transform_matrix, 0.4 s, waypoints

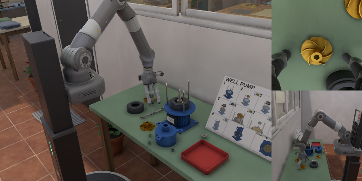R 534 100 35, 0 0 -100, -35 -94 0, 122, tips 0 -74 176, 30 125 157, 0 72 178, -30 124 157. Camera -330 -1245 891, 44 78 -45, 85 -53 -8
matrix: 0.935 -0.354 -0.001 0.534 -0.354 -0.935 0.001 0.100 -0.001 -0.001 -1.000 0.035; gripper: 0.122; thumb: 0.000 -0.074 0.176; index: 0.030 0.125 0.157; middle: 0.000 0.072 0.178; ring: -0.030 0.124 0.157

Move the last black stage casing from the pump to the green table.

matrix: 0.853 -0.522 0.004 0.532 -0.522 -0.853 0.001 0.073 0.003 -0.003 -1.000 0.130; gripper: 0.124; middle: 0.000 0.073 0.178; ring: -0.030 0.125 0.157
